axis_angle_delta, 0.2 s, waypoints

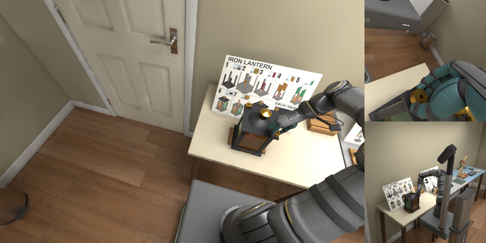R 414 -80 199, 0 0 -100, -34 94 0, 18, tips 13 23 104, 20 55 105, 6 54 104. Base. Head 16 56. Camera 8 178 748, 54 15 -83, 28 -96 0

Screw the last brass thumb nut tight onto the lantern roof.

position: 0.0 0.0 0.0; rotation: 0.01 0.00 -1.00 29.6; gripper: 0.4; thumb: 0.1 1.2 -0.3; index: -0.1 -0.6 -0.2; middle: -0.1 -0.5 -0.1
base: 0.0 0.0 0.0
head: -0.1 0.0
